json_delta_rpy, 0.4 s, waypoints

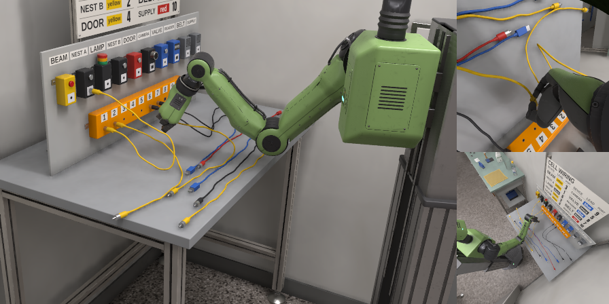R 597 -267 104, 42 -69 -59, 32 72 -62, 2, tips 18 35 107, 18 59 108, 7 45 62, -10 43 55. Base. Camera 336 1243 676, 4 -92 -40, -100 -7 6

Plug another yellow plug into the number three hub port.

{"arm": {"position": {"x": 70.2, "y": -12.9, "z": -23.5}, "rotation": {"roll": -6.1, "pitch": -1.3, "yaw": 9.1}, "grip": 0.00, "thumb": {"thumb_x": 2.1, "thumb_y": 18.1, "thumb_z": -11.5}, "index": {"index_x": 3.6, "index_y": -17.4, "index_z": -11.5}, "middle": {"middle_x": 0.0, "middle_y": -0.7, "middle_z": 0.6}, "ring": {"ring_x": 0.0, "ring_y": -0.7, "ring_z": 0.5}}}
